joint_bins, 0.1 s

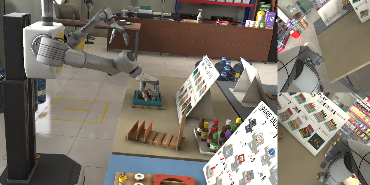R joints 60 94 -71 126 49 -44 64, 617 -385 145, 14 2 -99, 99 10 14, 4, tips 16 36 135, 17 65 136, 7 47 80, -11 43 71. L joints 1 73 34 133 78 -97 32, 453 500 247, 0 0 -100, -100 0 0, 104, tips 9 10 133, 25 -112 135, 7 -113 135, -11 -113 131. Torso joints 631. Base. Camera 447 -1812 655, 7 94 -32, 100 -5 7

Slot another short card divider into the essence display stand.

125 132 127 125 123 125 139 10 128 128 128 128 128 128 128 128 128 128 128 128 128 128 128 128 129 128 128 255 128 128 128 128 128 128 128 128 128 128 128 128 127 128 128 128
